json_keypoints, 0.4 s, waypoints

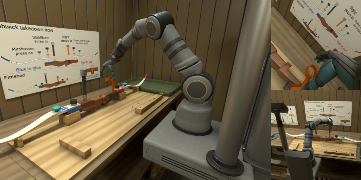R 595 -119 182, -1 0 -100, 100 2 -1, 77, tips 11 -8 103, 20 81 105, 5 81 105. Base. Camera -30 577 388, 50 -82 -29, -85 -53 3
{"arm": {"points": [595.4, -119.3, 301.6, 546.1, -120.2, 182.0, 643.2, -118.4, 181.3], "thumb": [11.5, -8.4, 103.2], "index": [20.4, 81.4, 105.2], "middle": [5.2, 81.2, 105.3]}, "base": [0.0, 0.0, 0.000]}

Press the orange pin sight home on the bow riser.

{"arm": {"points": [595.1, -118.9, 305.4, 551.9, -119.5, 185.3, 638.9, -117.9, 185.5], "thumb": [13.6, 2.7, 105.0], "index": [20.3, 81.0, 105.2], "middle": [5.2, 81.5, 105.3]}}
